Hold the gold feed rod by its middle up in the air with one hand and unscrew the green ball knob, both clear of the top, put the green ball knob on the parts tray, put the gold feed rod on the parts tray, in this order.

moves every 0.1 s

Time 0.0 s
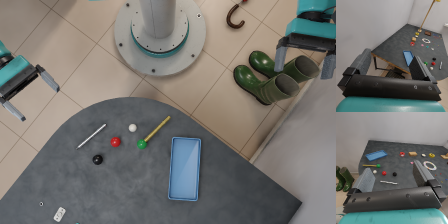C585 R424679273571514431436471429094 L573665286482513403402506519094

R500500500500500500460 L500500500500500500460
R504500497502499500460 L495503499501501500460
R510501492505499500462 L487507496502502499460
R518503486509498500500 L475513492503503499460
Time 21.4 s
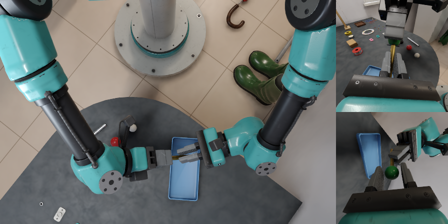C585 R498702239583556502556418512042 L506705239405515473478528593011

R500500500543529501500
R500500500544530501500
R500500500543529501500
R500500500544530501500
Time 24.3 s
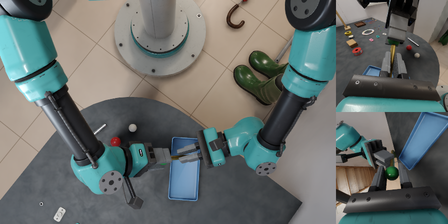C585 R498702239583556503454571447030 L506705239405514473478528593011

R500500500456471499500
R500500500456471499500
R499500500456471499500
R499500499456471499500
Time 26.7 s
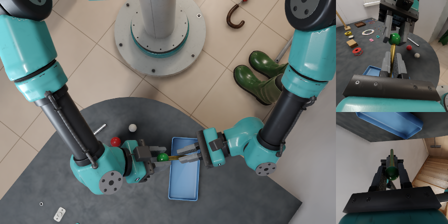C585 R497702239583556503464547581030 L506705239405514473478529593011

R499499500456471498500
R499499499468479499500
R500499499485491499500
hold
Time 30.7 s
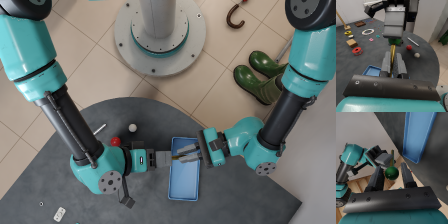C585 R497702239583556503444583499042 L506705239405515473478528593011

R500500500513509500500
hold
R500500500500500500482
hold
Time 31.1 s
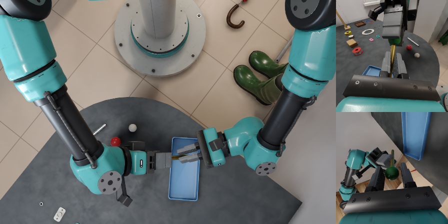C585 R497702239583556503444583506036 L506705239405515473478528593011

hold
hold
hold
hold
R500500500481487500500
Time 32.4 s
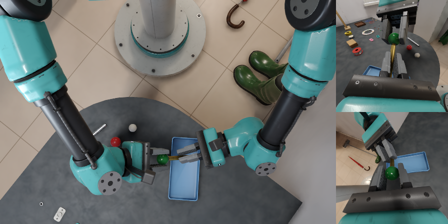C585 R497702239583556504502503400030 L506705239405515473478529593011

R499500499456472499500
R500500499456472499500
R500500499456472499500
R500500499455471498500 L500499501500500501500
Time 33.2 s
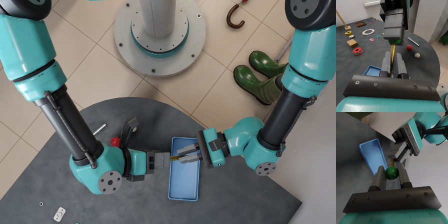C585 R497702239583556503556417501030 L506705239405515472477529593011

R500500499456471498500
R500500499456471498500
R500499499456471499500
R500499499456471499500
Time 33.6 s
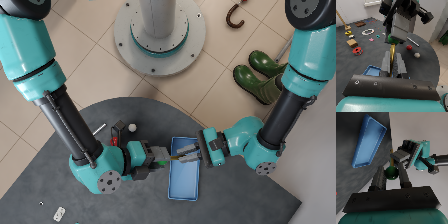C585 R497702239583556503537442572030 L506705239405514472477528593011

R500500499456470499500
R500500500456471499500
R500499500456471498500
R500499499455471499500
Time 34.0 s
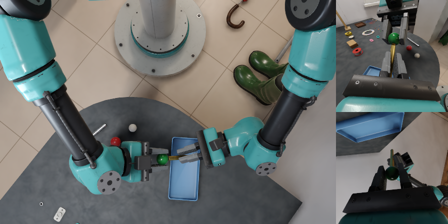C585 R497702239583556503496501600030 L506705239405514473478529593011

R500499499456471499500
R500499499456471499500
R500500500456471498500
R500500500455471498500
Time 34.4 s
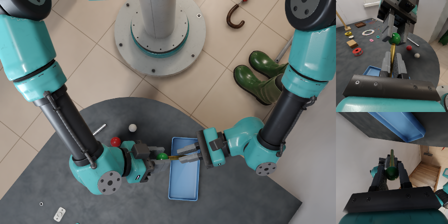C585 R497702239583556503457560568030 L506705239405514473478529593011

R500499500467479499500
R500499499485490499500
hold
hold
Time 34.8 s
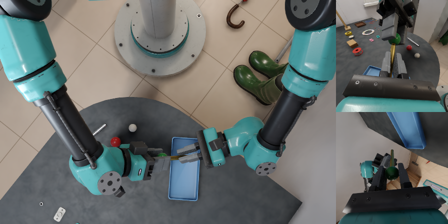C585 R497702239583556503449572546030 L506705239405514473478529593011

R500499500500501500512
hold
hold
hold
hold
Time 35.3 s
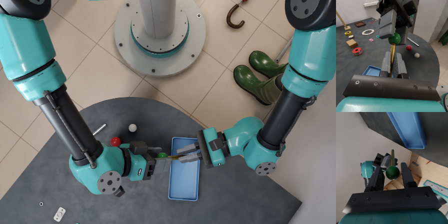C585 R497702239583556503449572547042 L506705239405514473478528593011

R500500500511508500500
R500500500528519501500
R500500500539526501500
R500500500543529501500
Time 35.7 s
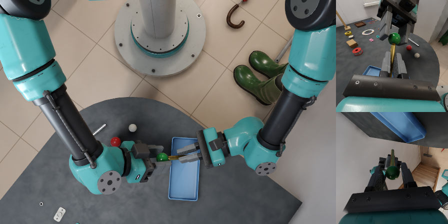C585 R497702239583556503464549579042 L506705239405514473478528593011

R500500500543529501500
R500500500543529501500
R500500500543529501500
R500500500544529501500
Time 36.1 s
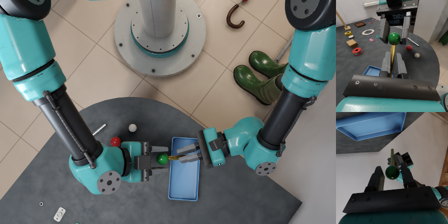C585 R497702239583556502505487599042 L506705239405514473478528593011

R500500500542529501500
R500501500543529502500
R500500501543529501500
R500500500543529501500
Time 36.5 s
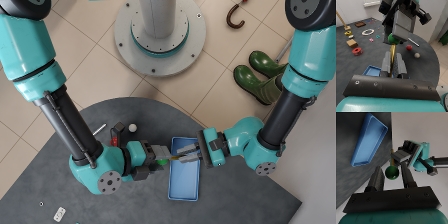C585 R497702239583556502543434561042 L506705239405514473478528593011

R500500500543529501500
R501500500543529501500
R500500500543529501500
R500500500543529501500
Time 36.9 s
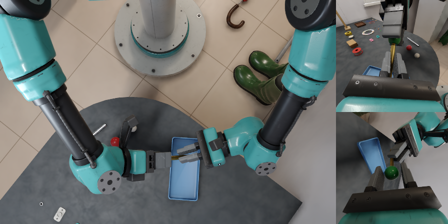C585 R497702239583556502556418488042 L506705239405514473478528593011

R500500500543529501500
R500500500543529501500
R500500500543529501500
R500500500543529501500
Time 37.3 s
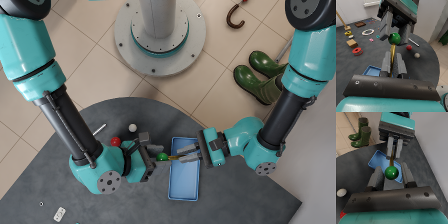C585 R497702239583556502536450421042 L506705239405514473478528593011

R500500500543529501500
R500500500543529501500
R500500500543529501500
R500500500543529502500
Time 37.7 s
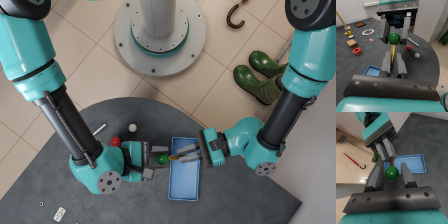C585 R497702239583556502496511401042 L506705239405514473478528593011

R500500500543529502500
R501500500543529501500
R501500500542529501500
R500500500543529501500
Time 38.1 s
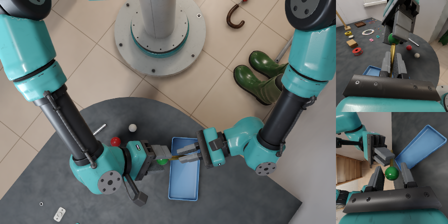C585 R497702239583556502457565437042 L506705239405514473478528593011

R500500501543529501500
R500500500543529501500
R500499500532522501500
R500500500514510501500
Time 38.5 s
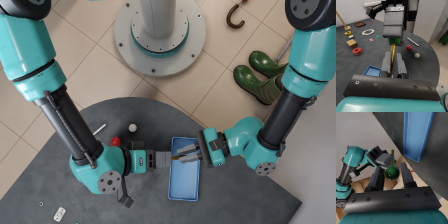C585 R497702239583556502444583503042 L506705239405514473478528593011

hold
R500500500500500500482
hold
R500500500
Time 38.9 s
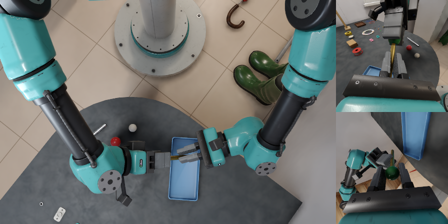C585 R497702239583556502444582507031 L506705239405514473478528593011

hold
hold
hold
R500500500482487499490 L500500500
R500500500464475499500
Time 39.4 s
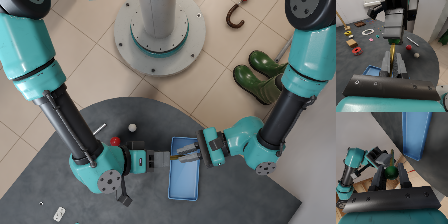C585 R497702239583556502444583494030 L506705239405514473478528593011

R500500500456471499500
R500500500456470499500
R500500500456470499500
R500500500456470499500
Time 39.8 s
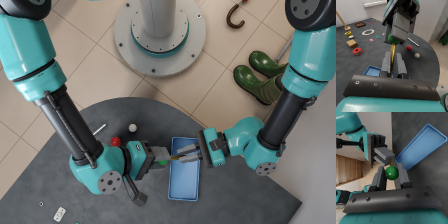C585 R497702239583556503465556425030 L506705239405514473478528593011

R500500500456471499500
R500500500456471499500
R500500499456471499500
R500499499456471499500
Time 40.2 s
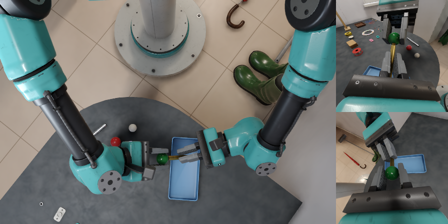C585 R497702239583556503508495400030 L506705239405514473478529593011

R500499499456471498500
R500500500455471498500
R499500500456471498500 L500500500501499500500
R499499500455471498500 L500500500
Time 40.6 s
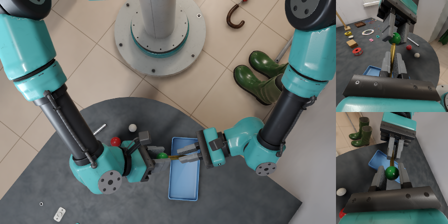C585 R497702239583556503545437437030 L506705239405515473478529593011

R500499499456471498500
R500499499456471498500
R500499500456471498500
R499499500456471498500
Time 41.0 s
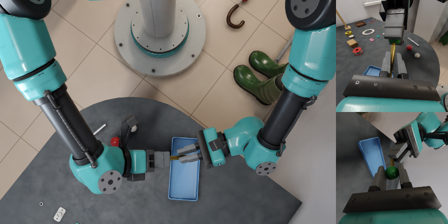C585 R497702239582557502556418511030 L506705239405515472477528593011

R499499500457471498500
R499499500456470498500
R500499500456470498500
R500499500456470499500
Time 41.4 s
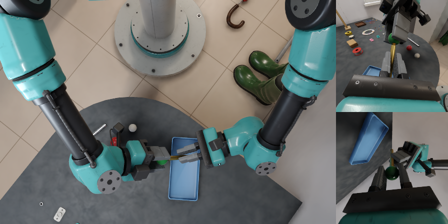C585 R497702239583556502533448579030 L506705239405515472477528593011

R499499500457471499500
R499499500456470498500
R499500500456471498500
R499499500456470499500
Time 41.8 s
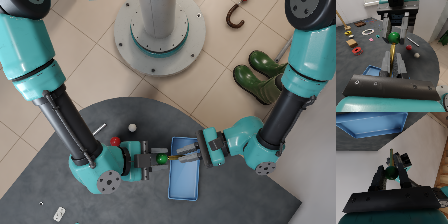C585 R497702239583556503491509599030 L506705239405514473477528593011

R499499500456471499500
R499499500456471498500
R499499499456471498500
R499499499468479499500
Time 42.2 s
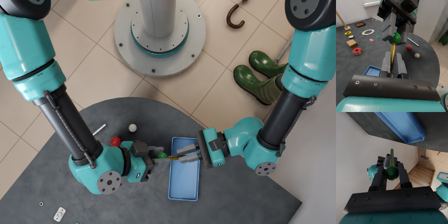C585 R497702239583556503453565560030 L506705239405515473478529593011

R499499500485491499500
hold
hold
R500499499500501500512
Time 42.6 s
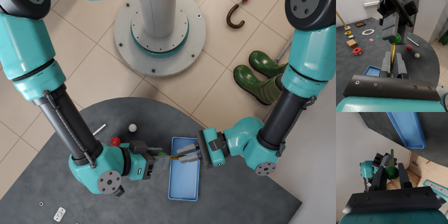C585 R497702239583556503449572547030 L506705239405515473478528593011

hold
hold
hold
hold
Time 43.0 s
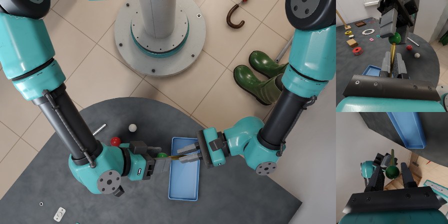C585 R497701239583556502449572547042 L506705239405515472477528593011

R500500501512507500500
R500500500529519500500
R500500500539527501500
R500500500542529501500
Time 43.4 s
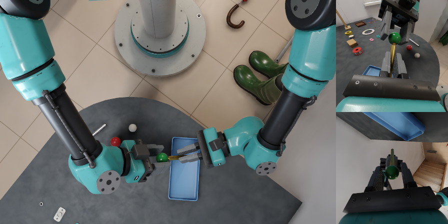C585 R497701239583556502469542585042 L506705239405515472477528593011

R500500500543529501500
R500501500544529501500
R500500500543529501500
R500500500542529501500
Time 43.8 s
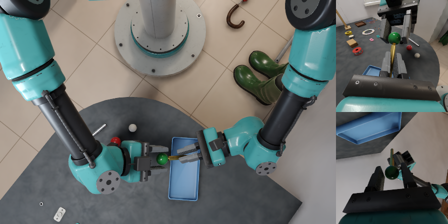C585 R497701239583556502511479597042 L506705239405515472477528593011

R500500500543529501500
R500500500543528501500
R500500499543528501500
R500500499543529502500
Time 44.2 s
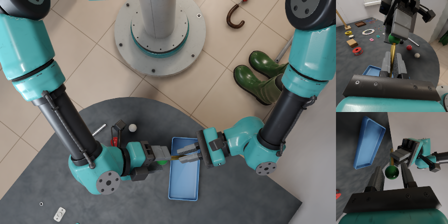C585 R497701239583556503546429553042 L506705239405515472477528593011

R500500500543529502500
R501500500542529501500
R500500500543529501500
R500500500543529501500
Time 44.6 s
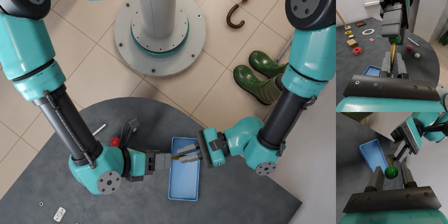C585 R497701239583556503555420478042 L506705239405515472477528593011

R500500500543529501500
R500500500543529501500
R500500500542529501500
R500500500543529501500
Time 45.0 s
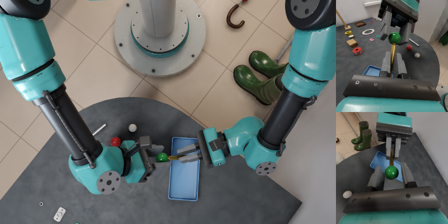C585 R497701239583556502532456416042 L506705239405515472477528593011

R500500500543529501500
R500500500543529501500
R501500500543529501500
R500500500543529501500
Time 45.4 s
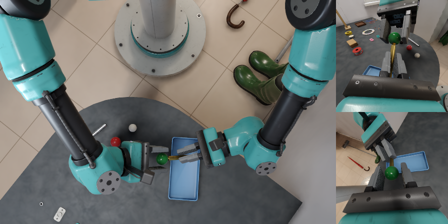C585 R497702239583556503490519402042 L506705239405515472477528593011

R500500500543529502500
R500500500543529502500
R501500500543529501500
R500500500542529501500
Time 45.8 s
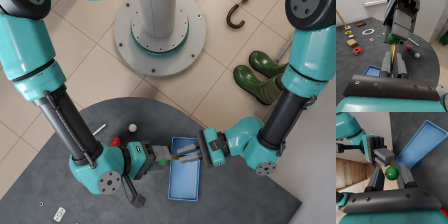C585 R497702239583556503454570445042 L506705239405515472477528593011

R500500499543529501500
R500500499543529501500
R500500500531521501500
R500500501514510501500
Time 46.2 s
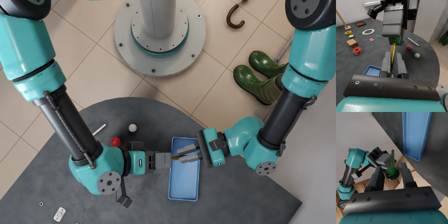C585 R497702239583556502444583506042 L506705239405515472477528593011

hold
R500500500500500500482
hold
hold
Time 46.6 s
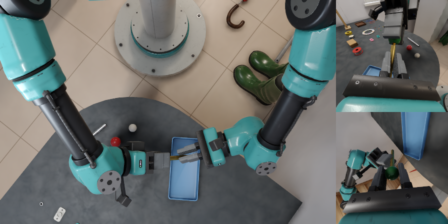C585 R497702239583556502444582507031 L506705239405515472477528593011

hold
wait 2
R500500500482487499490
R500500500463475499500
R500500500456471499500
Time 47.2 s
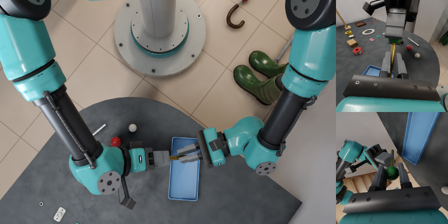C585 R497702239583556503446581475030 L506705239405515472477528593011

R500500500456471499500
R500500499457471499500
R500500499456471499500 L500500500500500500500
R500500499456471499500
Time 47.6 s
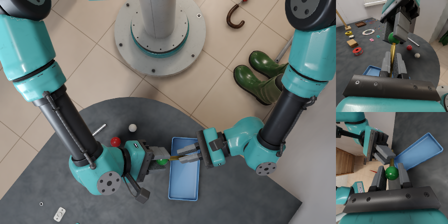C585 R497701239583556503474543413030 L506705239405514472477528593011

R499500500455471499500
R499500499456471499500
R500500499455471499500
R500500499455471498500
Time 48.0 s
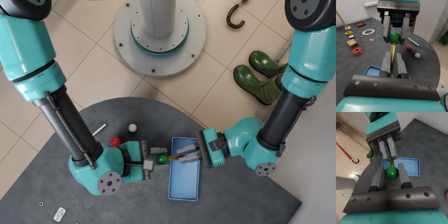C585 R497702239583556504519479404030 L506705239405515472477529593011

R500499499456472498500
R499500499456472498500
R499499499456471498500
R499499499455471498500
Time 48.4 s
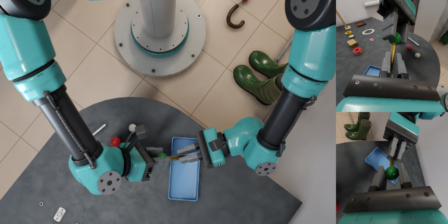C585 R497702239583556504551428452030 L506705239405515472477529593011

R500499499455471498500
R500499499456471498500
R500499499457471498500
R500499499456471498500 L500500501
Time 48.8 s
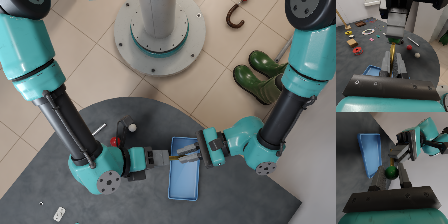C585 R497702239583556503553420530030 L506705239405514472477528593011

R500499499456471498500
R499499499456471499500
R499499499456471499500
R500499499456471499500
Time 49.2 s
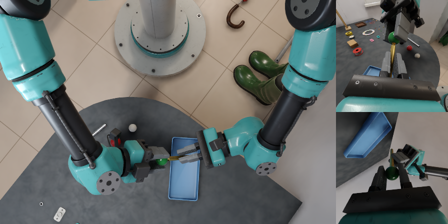C585 R497701239583556503523461589030 L506705239405514472477528593011

R500499499456471499500
R500499499455471498500
R499499499455471498500
R499499499455472498500
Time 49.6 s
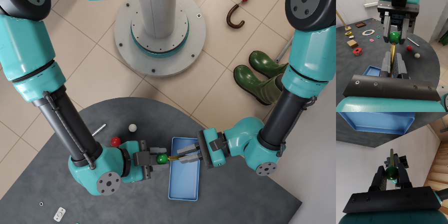C585 R497701239583556504479524595030 L506705239405514473477529593011

R500499499455472498500
R500499500456472499500
R500499500467479499500
R499499499485490499500
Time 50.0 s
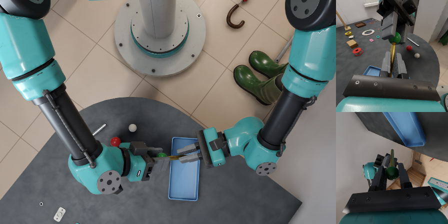C585 R497701239582557503450570551030 L506705239405514473478529593011

hold
hold
R500499500500501499512
hold
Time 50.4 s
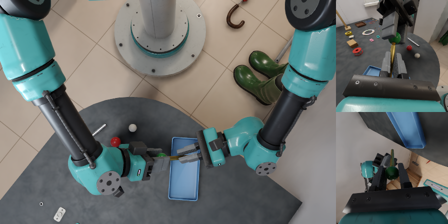C585 R497701239583556503449572547034 L506705239405514473477528593011

hold
R500501500500500500500
hold
R500500500511508500500
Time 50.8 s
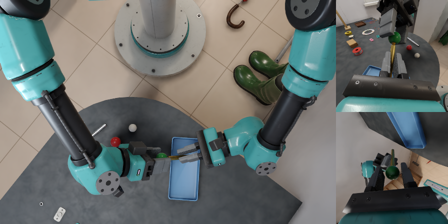C585 R496701239583556503450572547042 L506705239405515473477528593011

R500500500529520501500
R500500500540527501500
R500500500543529501500
R500500500544529501500
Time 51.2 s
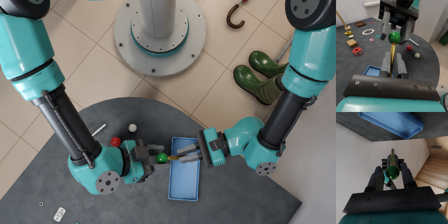C585 R496701239583556502475534591042 L506705239405514473477528593011

R500500500544529501500
R500500500544530501500
R500500501544530501500
R501500500543529501500
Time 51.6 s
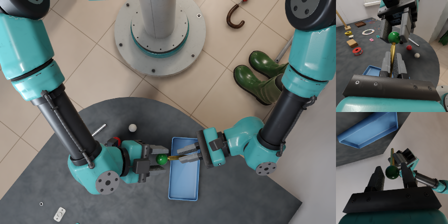C585 R496701239583556502518469593042 L506705239405514473477528593011

R501500500543529501500
R500501500544529502500
R500500500544529501500
R500500500544530501500
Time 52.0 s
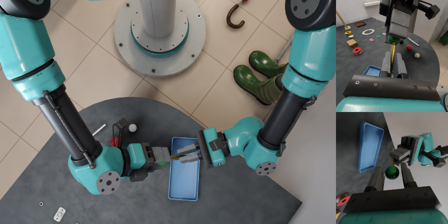C585 R497701239583556503550424540042 L506705239405514473477528593011

R500500500544529501500
R500500500543529501500
R500501500543530501500
R500500500544530501500
